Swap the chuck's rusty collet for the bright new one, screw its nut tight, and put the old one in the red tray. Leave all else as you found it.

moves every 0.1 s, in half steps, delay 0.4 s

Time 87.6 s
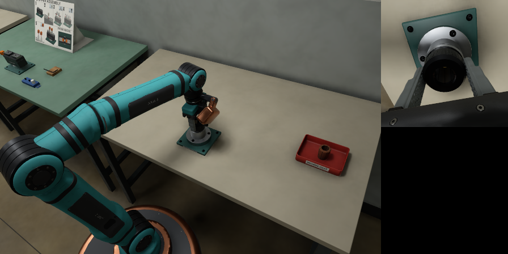C545 R487700448500600500566500575057

R500498498500592500500
R500498498500560500500
hold
hold
hold
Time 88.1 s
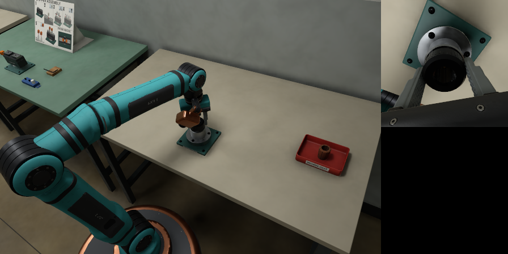C545 R487700448500600500600500503058

hold
R500498498500504500500
hold
R500498498500504500522
hold
hold
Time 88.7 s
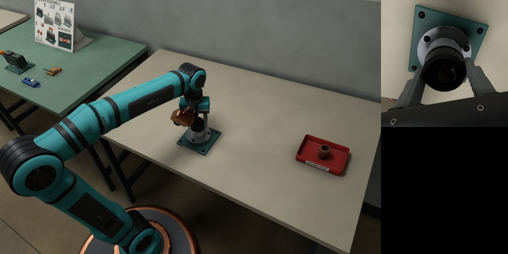C545 R487700448500600500599500489057

hold
R498492500
R498470500
R500442500
R500414498
R500394498
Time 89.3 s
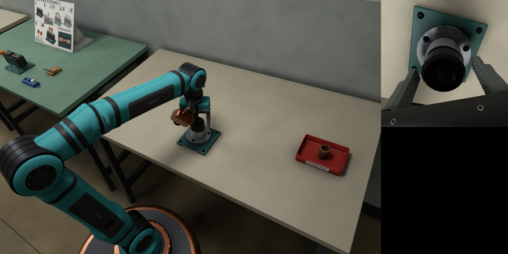C545 R487700448500600500599500488079

R498390498
R498392500
R498402500
R498414500
R498440498
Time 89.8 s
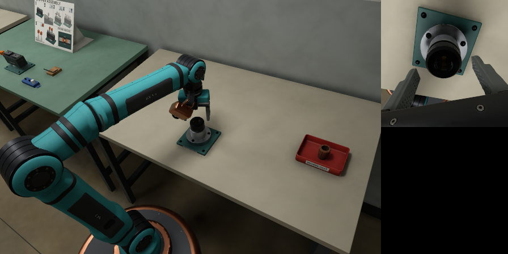C545 R488687448500600500599500487079

R498464498
hold
hold
hold
hold
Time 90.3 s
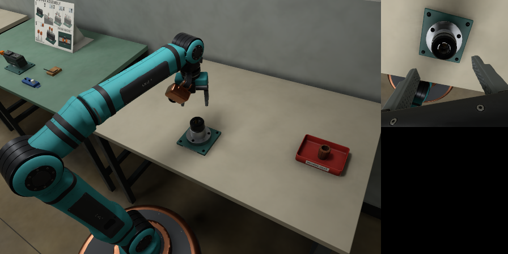C545 R487671448500600500599500487079

hold
hold
hold
hold
hold
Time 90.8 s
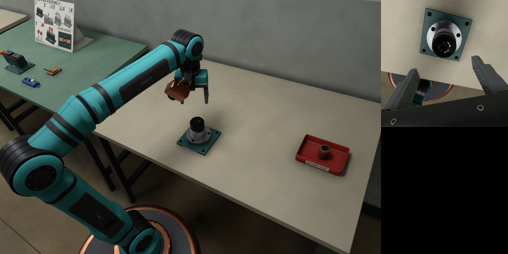C545 R487670448500600500599500487079

hold
hold
hold
hold
hold
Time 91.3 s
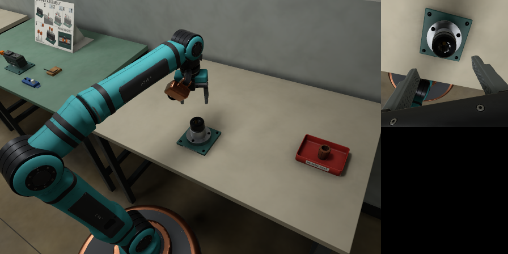C545 R487670448500600500599500488079

done
